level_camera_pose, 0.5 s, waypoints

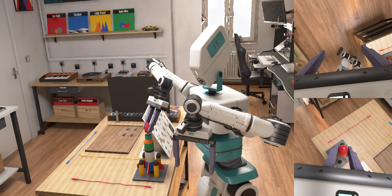R -37 618 1384, -42 87 -27, -54 0 84, 35. L 142 607 971, 0 100 1, -88 0 48, 128. Base. Camera 890, -2 31 95, 100 7 0
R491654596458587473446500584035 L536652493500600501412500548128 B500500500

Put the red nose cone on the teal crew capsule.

R491659596458587473446500584000
